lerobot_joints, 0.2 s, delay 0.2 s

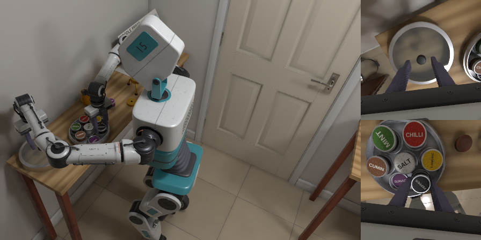R joints 105 14 -104 106 -78 77 -66, 374 -7 51, 0 -1 -100, -44 -90 1, 49. L joints 93 30 -85 67 90 -97 11, 576 217 90, -1 0 -100, -44 -90 0, 54. Torso joints 334. Base. Camera -236 985 1305, 14 -68 -72, -95 -28 9
{"right_j1.pos": 105.4, "right_j2.pos": 14.0, "right_j3.pos": -104.0, "right_j4.pos": 105.5, "right_j5.pos": -77.9, "right_j6.pos": 76.8, "right_j7.pos": -65.6, "right_grip.pos": 38, "left_j1.pos": 92.9, "left_j2.pos": 30.0, "left_j3.pos": -85.2, "left_j4.pos": 67.0, "left_j5.pos": 89.9, "left_j6.pos": -97.1, "left_j7.pos": 11.1, "left_grip.pos": 42, "t1.pos": 334.4, "forward.pos": 0.0, "left.pos": 0.0, "turn_left.pos": 0.0}

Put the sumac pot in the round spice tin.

{"right_j1.pos": 105.4, "right_j2.pos": 14.1, "right_j3.pos": -104.1, "right_j4.pos": 105.6, "right_j5.pos": -78.0, "right_j6.pos": 76.7, "right_j7.pos": -65.5, "right_grip.pos": 50, "left_j1.pos": 92.9, "left_j2.pos": 30.0, "left_j3.pos": -85.2, "left_j4.pos": 67.0, "left_j5.pos": 89.9, "left_j6.pos": -97.2, "left_j7.pos": 11.1, "left_grip.pos": 42, "t1.pos": 334.4, "forward.pos": 0.0, "left.pos": 0.0, "turn_left.pos": 0.0}
